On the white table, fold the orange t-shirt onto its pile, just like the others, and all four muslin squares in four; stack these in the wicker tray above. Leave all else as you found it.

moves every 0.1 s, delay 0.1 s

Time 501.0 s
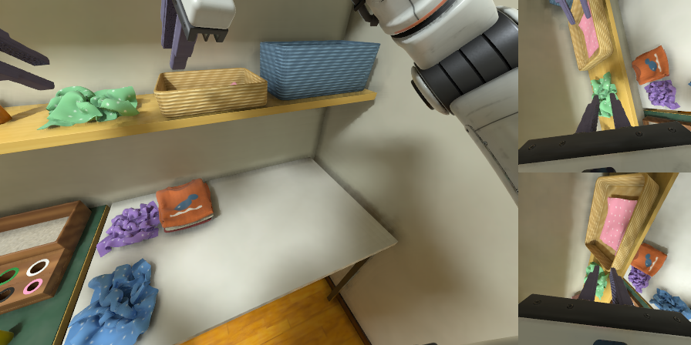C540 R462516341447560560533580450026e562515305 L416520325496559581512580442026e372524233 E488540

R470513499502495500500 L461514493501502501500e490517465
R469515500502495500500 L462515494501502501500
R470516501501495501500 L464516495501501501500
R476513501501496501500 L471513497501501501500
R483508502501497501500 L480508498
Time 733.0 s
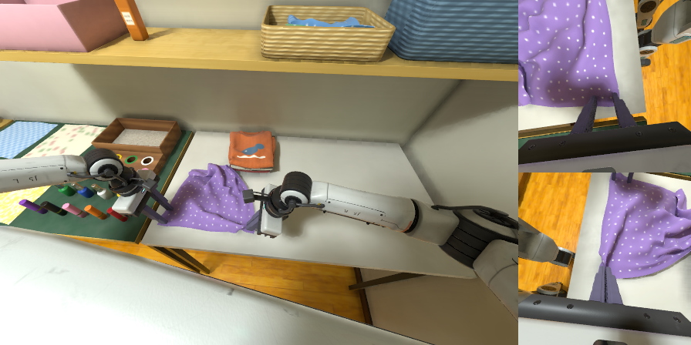C552 R494644299459591505511500599003e591576267 L422647311513599498488500401038e369543264 E514552

hold
hold
L500502499500500500494
hold
hold
L500502500499500499495
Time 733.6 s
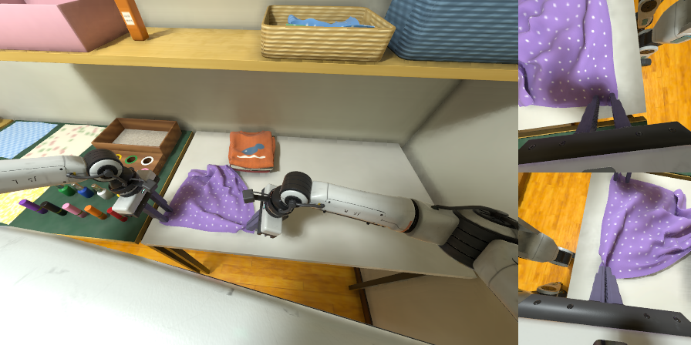C552 R494644299459591505511500599003e591576267 L423647311513599499488500401026e368543264 E514552

hold
L500502500500500500500
hold
L500502500500500500494
hold
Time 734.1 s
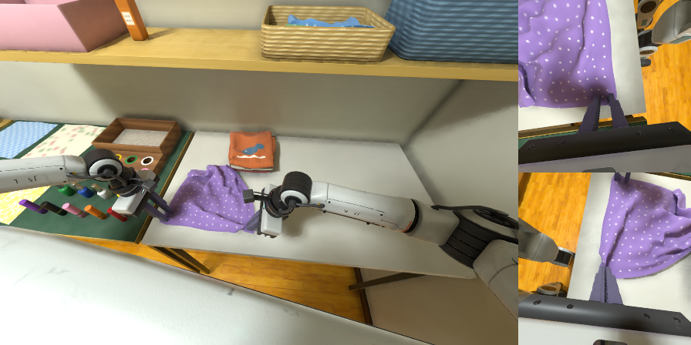C552 R494644299459591505511500599003e591576267 L423647311514599498488500401021e368543264 E514552

hold
hold
L500502500500500500494
hold
hold
hold
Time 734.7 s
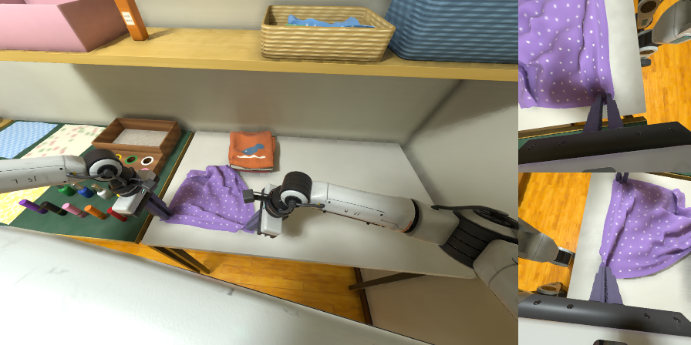C552 R494644299459591505511500599003e591576267 L423647311514599498488500401010e368543264 E514552

L500502500500500500497
L500502500500500500497
hold
hold
hold
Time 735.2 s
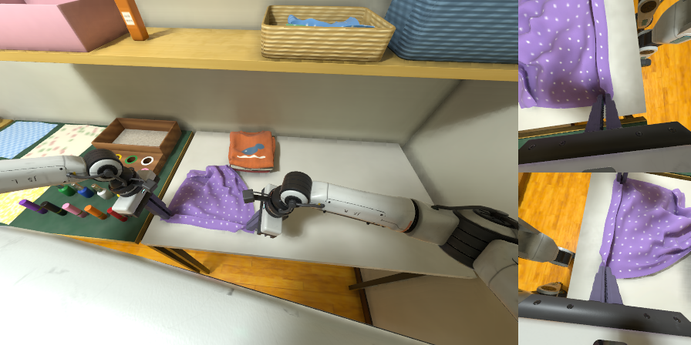C552 R494644299459591505511500599003e591576267 L423647311514599498488500401006e368543264 E514552

hold
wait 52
R500499502500500499500 L500498498
R501496503500500498500 L500493496
R501491504500500498500 L501485497500500500495
R502486504500500497500 L502479497
